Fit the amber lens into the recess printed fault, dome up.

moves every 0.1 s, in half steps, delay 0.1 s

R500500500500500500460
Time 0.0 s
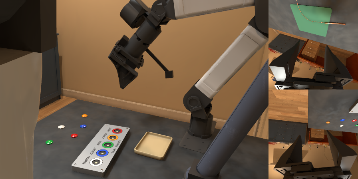C520 R494563432442579520492519402075 L414564291479585548437526427075

R487502496496502496460
R469504488490508487474
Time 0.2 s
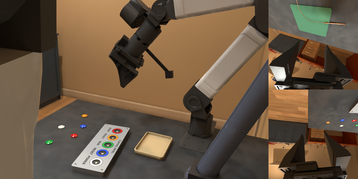C520 R494563432442579520492519402049 L414564291479585548437526427075

R447508479486510480500
R433512471485512479500
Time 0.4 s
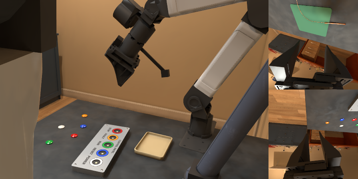C520 R490563430447583518490515402034 L414564291479585548437526427075

R424522465485512479500
R421534465486512477500
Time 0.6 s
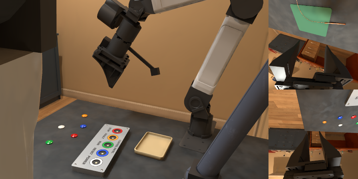C520 R483565427453587516487511401034 L414564291479585548437526427075

R430546468485512476500
R442552472485512476500
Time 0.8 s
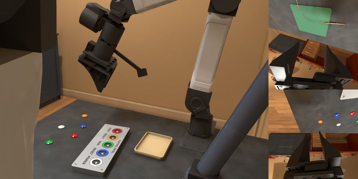C520 R475568424460591513484507402034 L414564291479585548437526427075

R461548480486510480500
R473540487489508483500
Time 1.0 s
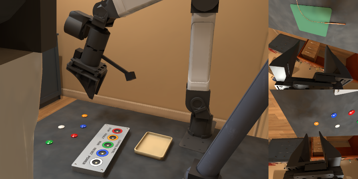C520 R470573421468594509480503402034 L414564291479585548437526427075

R486524494493506487500
R493512496
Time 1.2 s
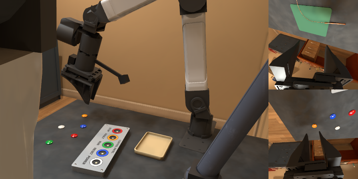C520 R468577421473596507478501402034 L414564291479585548437526427075

hold
R499502496497500500500
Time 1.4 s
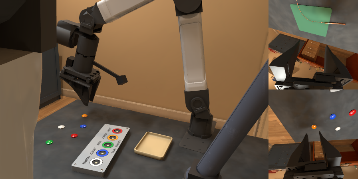C520 R467577421475596507477501403034 L414564291479585548437526427075

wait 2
R490510498
R479524504
